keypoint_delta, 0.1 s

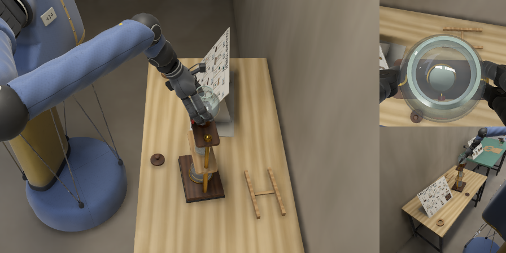R 48 1002 961, 48 87 7, 12 1 -99, 96, tips 0 -62 177, 15 57 178, -15 57 178. Base. Camera 1421, 0 75 66, 100 -1 0

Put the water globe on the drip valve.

R500500500499500506501501494t500497500i500503500m500505500 B500500500
